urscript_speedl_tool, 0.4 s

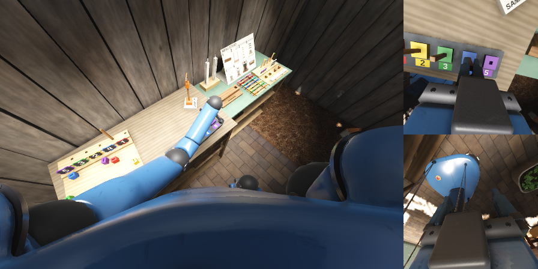R 186 793 82, 0 100 1, 99 0 14, 94. L 7 705 493, -24 94 25, 71 0 71, 11. Base. Camera 1648, 0 88 48, 100 0 0

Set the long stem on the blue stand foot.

speedl(in_tool([0.000, 0.000, 0.000, 0.00, 0.00, 0.00]), a=5) # right
rq_move(0) # right
speedl(in_tool([-0.005, 0.000, 0.014, 0.00, 0.00, 0.00]), a=5) # left
rq_move(195) # left
set_base([0.000, 0.000, 0.000])
